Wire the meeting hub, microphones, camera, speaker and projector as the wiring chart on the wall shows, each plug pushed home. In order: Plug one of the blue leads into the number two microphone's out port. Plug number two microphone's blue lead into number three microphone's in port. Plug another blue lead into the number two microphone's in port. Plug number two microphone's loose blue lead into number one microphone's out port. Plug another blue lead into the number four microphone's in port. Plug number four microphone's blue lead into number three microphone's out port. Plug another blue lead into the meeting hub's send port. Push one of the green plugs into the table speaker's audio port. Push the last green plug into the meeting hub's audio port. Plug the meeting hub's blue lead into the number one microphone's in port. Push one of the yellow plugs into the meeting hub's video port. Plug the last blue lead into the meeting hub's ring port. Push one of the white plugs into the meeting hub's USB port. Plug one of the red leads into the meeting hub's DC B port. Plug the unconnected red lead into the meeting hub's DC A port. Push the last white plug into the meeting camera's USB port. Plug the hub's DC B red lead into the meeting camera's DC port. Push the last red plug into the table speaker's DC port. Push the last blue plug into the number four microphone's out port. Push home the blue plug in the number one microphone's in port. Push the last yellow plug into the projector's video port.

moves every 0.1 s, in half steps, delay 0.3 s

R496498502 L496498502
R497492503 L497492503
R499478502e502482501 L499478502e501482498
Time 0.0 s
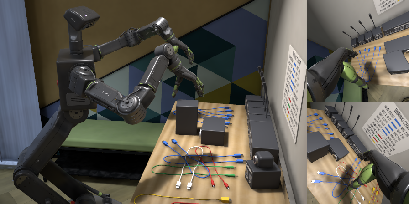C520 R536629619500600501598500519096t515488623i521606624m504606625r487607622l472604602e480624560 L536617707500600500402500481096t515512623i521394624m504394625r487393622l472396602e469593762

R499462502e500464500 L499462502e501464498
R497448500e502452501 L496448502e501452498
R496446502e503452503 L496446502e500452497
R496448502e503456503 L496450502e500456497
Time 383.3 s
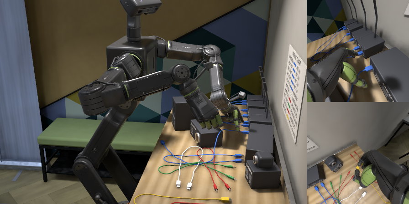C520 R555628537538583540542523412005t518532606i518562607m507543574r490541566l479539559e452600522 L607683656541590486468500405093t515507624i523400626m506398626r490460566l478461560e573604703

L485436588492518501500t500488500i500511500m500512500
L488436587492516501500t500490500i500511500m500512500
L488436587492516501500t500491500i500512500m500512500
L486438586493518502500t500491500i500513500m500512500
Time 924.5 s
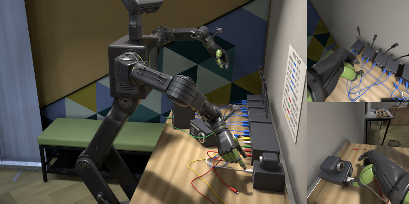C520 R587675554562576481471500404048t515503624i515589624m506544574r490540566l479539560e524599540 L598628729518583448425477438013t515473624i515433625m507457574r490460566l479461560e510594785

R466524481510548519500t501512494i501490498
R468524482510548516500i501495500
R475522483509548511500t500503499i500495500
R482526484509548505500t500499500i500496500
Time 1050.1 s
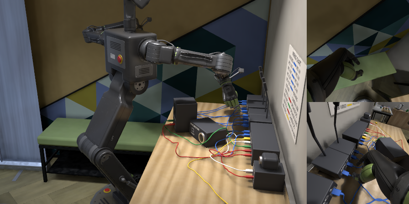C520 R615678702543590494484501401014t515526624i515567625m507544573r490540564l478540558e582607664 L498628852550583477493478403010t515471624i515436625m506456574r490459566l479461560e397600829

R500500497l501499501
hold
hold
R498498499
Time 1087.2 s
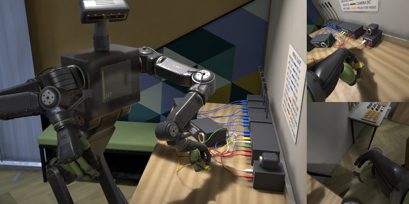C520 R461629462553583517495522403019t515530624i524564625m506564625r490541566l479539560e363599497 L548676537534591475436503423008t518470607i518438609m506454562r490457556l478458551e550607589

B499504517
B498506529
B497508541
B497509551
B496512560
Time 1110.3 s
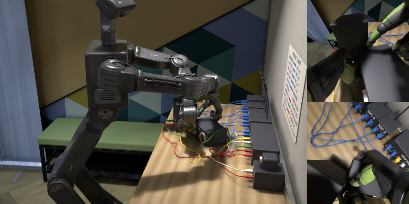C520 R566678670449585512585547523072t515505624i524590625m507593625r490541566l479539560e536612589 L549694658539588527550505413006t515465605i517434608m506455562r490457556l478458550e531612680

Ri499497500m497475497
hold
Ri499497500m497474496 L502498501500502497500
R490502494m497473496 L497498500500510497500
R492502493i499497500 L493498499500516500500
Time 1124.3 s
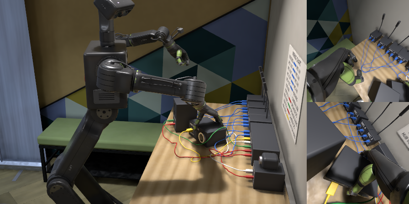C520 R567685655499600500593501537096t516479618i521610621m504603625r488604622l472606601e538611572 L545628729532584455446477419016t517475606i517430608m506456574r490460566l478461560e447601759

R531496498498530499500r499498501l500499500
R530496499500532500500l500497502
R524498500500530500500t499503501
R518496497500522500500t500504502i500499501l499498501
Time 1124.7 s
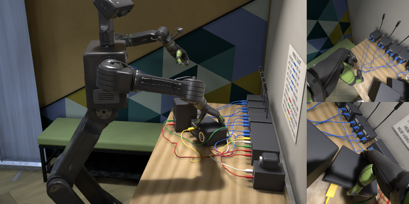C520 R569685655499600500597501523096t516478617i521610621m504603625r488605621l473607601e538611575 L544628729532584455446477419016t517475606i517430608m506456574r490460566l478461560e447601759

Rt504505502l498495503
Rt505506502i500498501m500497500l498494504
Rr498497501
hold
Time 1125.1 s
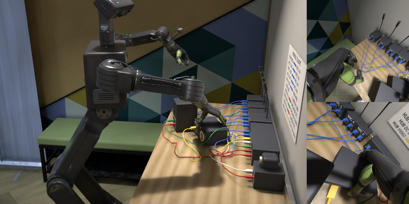C520 R572685656499600501600501509096t513478617i521609621m504604625r488606621l474607600e537612580 L544628729532584455446477419016t517475606i517430608m506456574r490460566l478461560e447601759

R510498495t501506502i500499500r499497501
Rt500507503i500498501m500496501
Rt499508503r500497501
Ri500498501
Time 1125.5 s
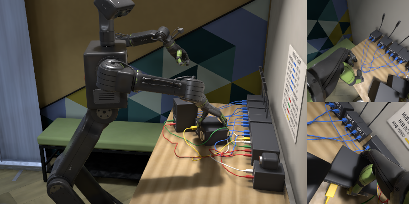C520 R572685656500600500600500509096t517479618i521608622m504603625r487605622l473606601e537612580 L545628729532584455446477419016t517475606i517430608m506456574r490460566l478461560e447601759

Rt498510503i500497500m501495500
Rt497511504i500497501r500496501
R508498494500506500500t497512504i500497501m501494501
R509498492500510500500r501496501l500495503
R511500491500512500500t496514504i500496501m501493501
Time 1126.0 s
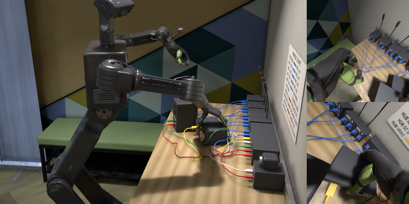C520 R572685656500600500600500508096t517480618i521605623m504603625r487605622l472606601e537612580 L545628729532584455446477419016t517475606i517430608m506456574r490460566l478461560e447601759

R512500486500514500500t497514504i500495501m500492501r500495501
R513500485500514500500t497515504l499494504
R512500484500516500500t497516504i499495501m500491500r500493502l499493504
Rt497517504
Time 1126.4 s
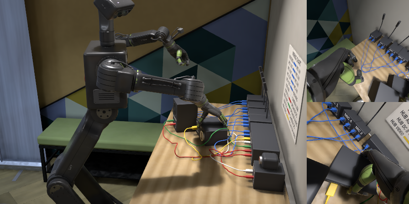C520 R573685656499600500600501504096t516480619i521606623m504604626r488606622l473607601e537613581 L545628730532584455446477419016t517475606i517430608m506456574r490460566l478461560e447601759

R510500485498512499500t497517504i499494502m500489501
hold
Rt496519504i499492502m500488501
hold
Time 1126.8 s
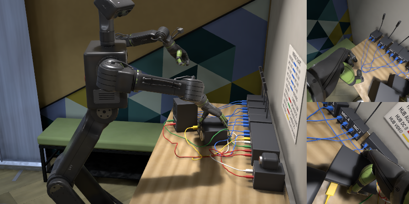C520 R573685655499600500600501500096t517481619i522605622m505605625r488607621l473607600e537613581 L545628730532584455446477419016t517475606i517430608m506456574r490460566l478461560e447600759

Rt494521504i499490502m500488501r500492502
hold
Rt492522504i499490503m500487501
Rt491523504i499489503m501486501r501491502l500493504
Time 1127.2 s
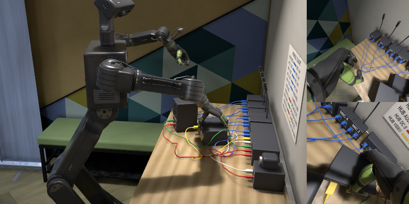C520 R573685655499600500600501498096t519482620i521605622m504605625r488607622l473607601e537613581 L545628729532584455446477419016t517475606i517430608m506456574r490460566l478461560e447600759

hold
Rt496518505i500490503m501489501r501493502l500494503
R500500494500498500500t497506502i500497501m500496501r500498501l500498501
R497498497500494500500t500499499i500501499m500501500r500501500l500501499
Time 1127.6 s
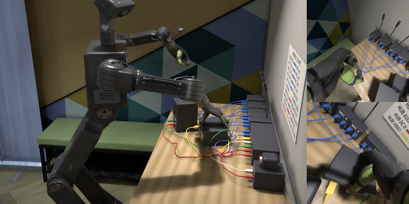C520 R574685654499600500600501496096t519483620i521605622m504605625r487606622l472606601e537613581 L545628730532584455446477419016t517475606i517430608m506456574r490460566l478461560e447600759

R496498499500494500500t499498498i500503498m500503499r500503498l500503498
R496498502t502495497i500504497m500505498r500505497l500505497
R496496502501498498500t495490494i500513492m500514490r500515490l500510492
Rt494492496i500513493m500514491r500511493l499509492
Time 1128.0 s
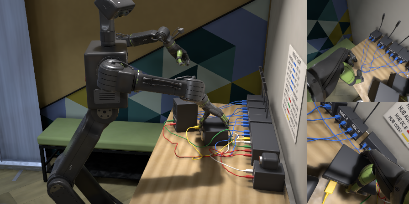C520 R574685654498600500600502499096t522481619i521608621m504606625r487608621l472607600e537612581 L545628729532584455446477419016t517475606i517430608m506456574r490460566l478461560e447601759

Rt493497498i500508497r500508494l499505495
R500496497500500500500t498501500i500502500m500503498l499502498
R500482497
R498464499
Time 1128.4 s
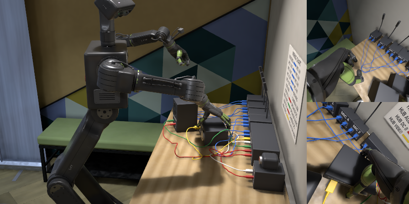C520 R574685655499600500600501500096t516471614i521620614m504620617r487620613l472616593e537612581 L545628729532584455446477419016t517475606i517430608m506456574r490460566l478461560e447601759

R498452499
R498448499
R497452497
R497460497
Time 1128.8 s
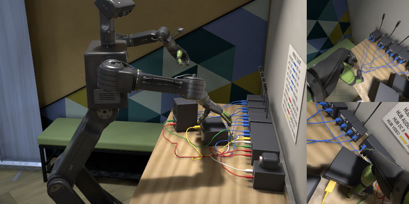C520 R574680655499600500600501500096t515473614i521621615m504621616r487622612l472616593e538610580 L545628729532584455446477419016t517475606i517430608m506456574r490460566l478461560e447601759

R498478499
hold
hold
hold
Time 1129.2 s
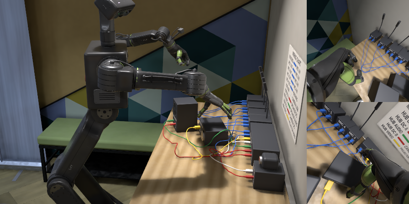C520 R574671655499600500600501500096t516473614i521621615m504621616r487622612l472616593e539605579 L545628729532584455446477419016t517475606i517430608m506456574r490460566l478461560e447601759

hold
Rm500499500
Rt499503502i498496503m500488503r500491504l500501499
Rt500508505i496491506m500446494r500456504l501480511
Rt501512508i495487508m501430474r502426480l504444508
Rt501512507i496489506m502443460r503433455l507427481
Rr504464453l506447455
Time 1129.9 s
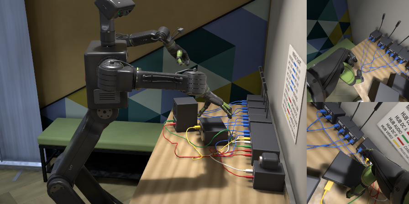C520 R574671655499600500600501500096t515473615i521620615m504618616r487620613l472616593e539604579 L545628729532584455446477419016t517475606i517430608m506456574r490460566l478461560e447601759

Rt499504501r502492473l505478461
Rm501498493r500499491l501497483
Rm500499495l501500498
R504496490500504500500t500516502i500488502m500499496r500500498l500500497
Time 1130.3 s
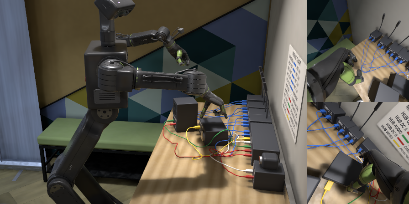C520 R574671655499600500600501500075t516486623i515607623m505546582r490541576l478541580e539604579 L545628729532584455446477419016t517475606i517430608m506456574r490460566l478461560e447601759

R511496478500510500500t500518502
R523496462500518500500t500516501i500487501r500500499
R532496445501528498500t500511500i500489500
R540496432501536498500t500512500i500489500
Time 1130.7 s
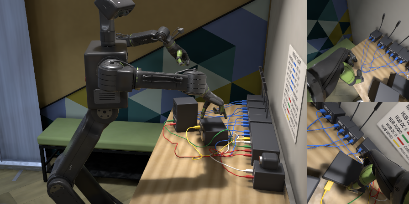C520 R574671654499600500600501499067t515491623i515603624m506544575r490540567l479539562e539604579 L545628729532584455446477419016t517475606i517430608m506456574r490460566l478461560e447601759

R547496424498540499500t500515500i500489500e500508476
R548496423498542499500t500512500i500489500
R548496423500542497500t500509500i500488500
R544498425501540498500t500501499i500496499
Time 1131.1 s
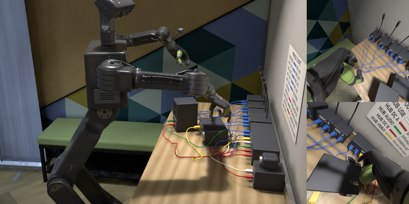C520 R581670644499600500598501480039t515510625i515586626m506543574r490540566l478539560e539604574 L545628729532584455446477419016t517475606i517430608m506456574r490460566l478461560e447601759

R539506431500538500500t501517496i502482496m500500498r500500498l501501498
R531516437498536499500t500505499i500492499m501500500r499500500l501501499
R523522446498530499500t502520494i503478494m500500498r500500498l500501498
R519526450500528500500t500500501i500500501m500500501r500500501l500500501
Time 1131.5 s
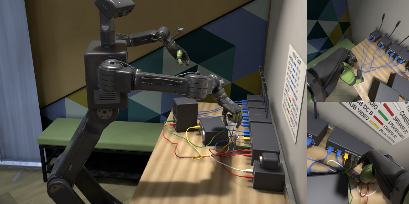C520 R591670628500600501587500451020t515523625i515573625m506543574r490540566l478539560e539605570 L545628729532584455446477419016t517475606i517430608m506456574r490460566l478461560e447601759

R518528452500528500500t499491502i498508502
R515524458500524500500
R510518467500518500500
R507510480498512499500
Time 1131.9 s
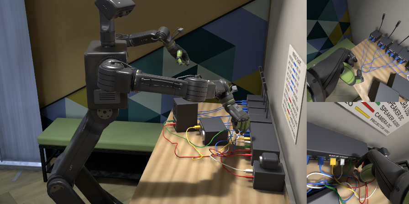C520 R597675616500600500573500432000t516538621i518556622m506543573r490540565l479540558e539608569 L545628729532584455446477419016t517475606i517430608m506456574r490460566l478461560e447601759

R502504491i500501500
hold
R497498497
hold
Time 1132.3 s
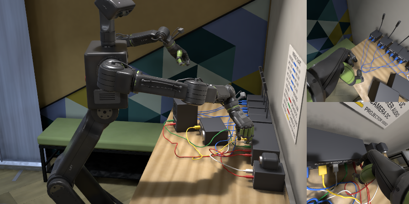C520 R600680609500600500563500422017t515524624i515569625m506543574r490540566l479539560e538611569 L545628729532584455446477419016t517475606i517430608m506456574r490460566l478461560e447601759

hold
hold
R491480498501500498500t500503500i500497500
R484464497503504497500t501511498i501490498m500500499r500500499l500500499
R469460489505518494500t500503500i500497500m500500501r500500501l501500500
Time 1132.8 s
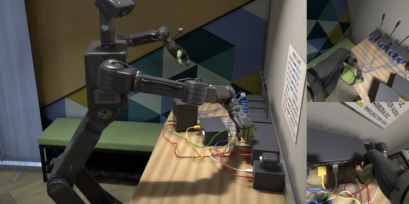C520 R601680609500600499562500422017t515524624i515569625m506543574r490540566l479539560e538611570 L545628729532584455446477419016t517475606i517430608m506456574r490460566l478461560e447601759

R457468479509532489500t501514496i502487496m500500499r500500499l500500499
R454484471510542485500t500499501i500501501m500500501r500500501l500500501
R457496468510546482500t500496501i499504501
R464502474507540485500
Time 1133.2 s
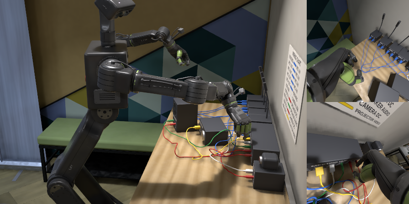C520 R596674607503600502555500417008t515530623i516564624m506543574r490540566l479539559e539608566 L545628729532584455446477419016t517475606i517430608m506456574r490460566l478461560e447601759

R475502481505530488500
R485500490502516494500
hold
hold
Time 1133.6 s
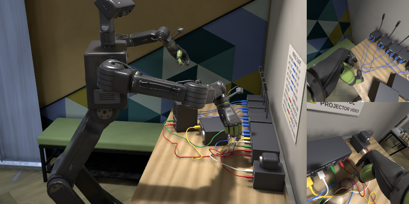C520 R589673602516599505528500404011t515528624i515565625m506543574r490540566l478539560e537610559 L545628729532584455446477419016t517475606i517430608m506456574r490460566l478461560e447601759

R500498497500500500500
hold
R498498499
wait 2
B501501500
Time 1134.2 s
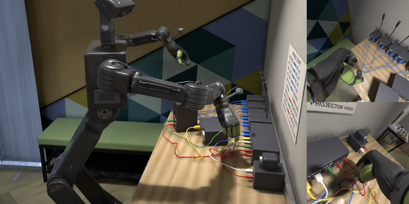C520 R588673601518598505524500403012t515527624i515566625m506543574r490540566l478539560e537611558 L545628729532584455446477419016t517475606i517430608m506456574r490460566l478461560e447601759

B506506500
B515516500
B526527500
B535536500
B539540500
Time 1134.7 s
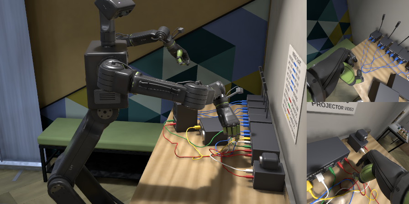C520 R589673602519598505524501403012t515527624i515566625m506543574r490540566l478539560e538611559 L546627730532584456446478419016t517475606i517430608m506456574r490460566l478461560e448601760

B539541500
B536538499
B529530499
B519520500
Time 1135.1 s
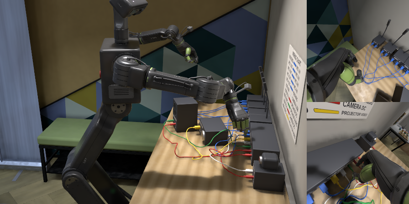C520 R603673620518598505524500403012t515527624i515566625m506543574r490540566l478539560e551611574 L561629748531584455446477419016t517475606i517430608m506456574r490460566l478461560e460601775

B509509500
hold
hold
hold
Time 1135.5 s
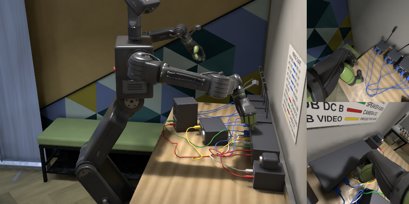C520 R614673632518598505524500403012t515527624i515566625m506543574r490540566l478539560e562611587 L571629761531584455446477419016t517475606i517430608m506456574r490460566l478461560e472601789

hold
hold
hold
hold
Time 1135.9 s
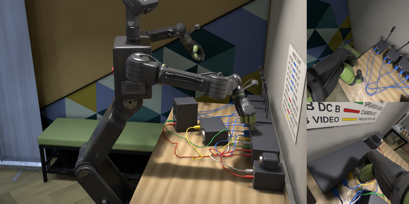C520 R613673630519598505524501403012t515527624i515566625m506543574r490540566l478539560e563611587 L570627758532584455445478419016t517475606i517430608m506456574r490460566l478461560e473601790

hold
hold
R487498491501512496500e502494501
R476498485502524489500e503484497
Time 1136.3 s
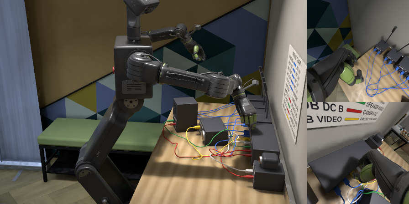C520 R613673632518598505524500403012t515527624i515566625m506543574r490540566l478539560e563611588 L571628760531584455446477419016t517475606i517430608m506456574r490460566l478461560e473601790

R467498477502536483500e503482497
R462504470501544480500e503482500
R461518469500546482500e503488508
R468530472499540483500e502494510
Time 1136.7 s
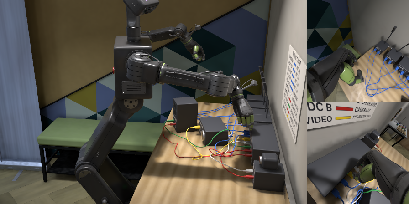C520 R611673629524597503512500401012t515527624i515566625m506543574r490540566l478539560e563609587 L571628760531584455446477419016t517475606i517430608m506456574r490460566l478461560e473601790

R480534483499524489500e504496520
R492530493e503496515
R497516497500502500500e502496513
hold
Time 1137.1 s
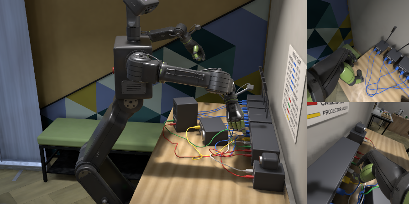C520 R604678623536593493482500402012t515527624i515566625m506543574r490540566l478539560e563606588 L571628760531584455446477419016t517475606i517430608m506456574r490460566l478461560e473601790

hold
hold
hold
R504510495502502501500
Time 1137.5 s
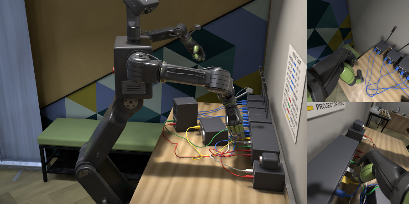C520 R603681623537593492480500402012t515527624i515566625m506543574r490540566l478539560e564606590 L571628760531584455446477419016t517475606i517430608m506456574r490460566l478461560e473601790

R508520494503506500500
R510522495
R510520495501504498500
R507520495
R505518497500502500500
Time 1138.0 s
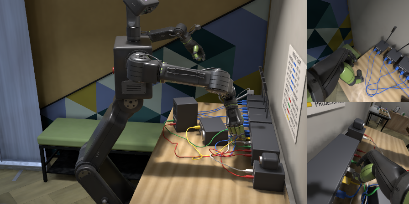C520 R604683623536593493478501402012t515527624i515566625m506543574r490540566l478539560e564607590 L571628760532584455445477419016t517475606i517430608m506456574r490460566l478461560e473601790

R505514497
R503512497
R500508497
hold
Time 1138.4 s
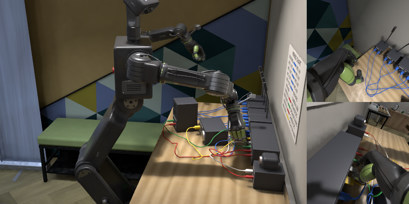C520 R607688622537593492476501403012t515527624i515566625m506543574r490540566l478539560e563610592 L571628760531584455446477419016t517475606i517430608m506456574r490460566l478461560e473601790

hold
hold
hold
R497498497500500494500t500505500i500496500
